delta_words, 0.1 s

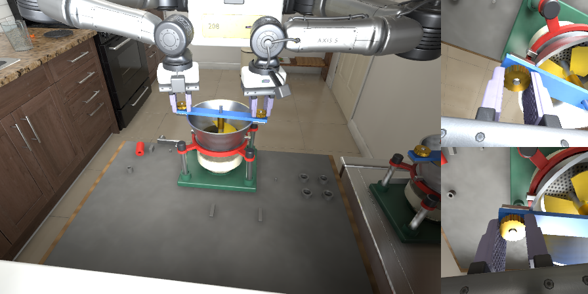R -101 329 609, 0 100 1, 100 0 8, 25. L 99 329 586, 1 100 0, -100 1 -9, 25. Base. Camera 549, 0 61 79, 100 0 0

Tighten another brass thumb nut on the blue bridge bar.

R right 6 near 1 cw 6 close 25 L left 6 away 2 cw 7 close 25 B500500500
